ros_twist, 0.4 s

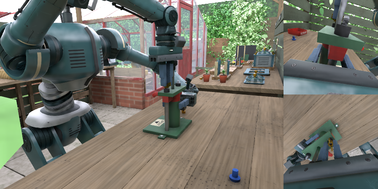R 430 43 989, 0 0 -100, -39 -92 0, 16. L 432 98 895, 0 -100 1, -100 0 0, 54. Base. Camera 711 -589 1118, -50 83 -24, 86 51 -4

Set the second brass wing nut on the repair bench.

right_twist: {linear: {x: 0.000, y: 0.000, z: 0.000}, angular: {x: 0.00, y: 0.00, z: 1.05}}
right_gripper: {position: 0.000}
left_twist: {linear: {x: 0.000, y: 0.000, z: 0.000}, angular: {x: 0.00, y: 0.00, z: 0.00}}
left_gripper: {position: 0.044}
cmd_vel: {linear: {x: 0.000, y: 0.000}, angular: {z: 0.000}}
